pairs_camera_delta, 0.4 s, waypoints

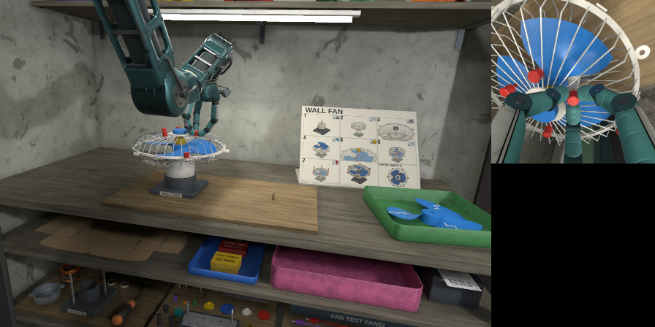R -145 -99 942, -22 93 30, 29 36 -89, 14, tips 0 -15 152, 13 7 153, -14 8 153. Base. Camera 370, 5 -96 -27

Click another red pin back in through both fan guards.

position x=+0 y=+0 z=+0 grip=-14 thumb thumb_x=+0 thumb_y=+17 thumb_z=-9 index index_x=-22 index_y=-13 index_z=-16 middle middle_x=+22 middle_y=-13 middle_z=-15
